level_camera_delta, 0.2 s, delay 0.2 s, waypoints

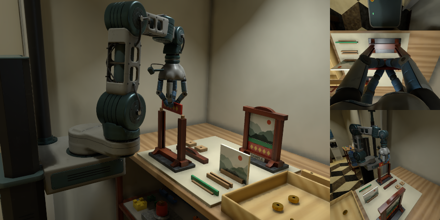R 29 219 1082, 0 100 1, 22 -1 98, 11, tips 0 -15 156, 15 0 156, 0 15 156, -15 0 156. Camera 482, 0 22 97, 100 -1 0

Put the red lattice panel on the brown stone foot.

R500510500499501500489t500512493i480499489m500481489r520499489
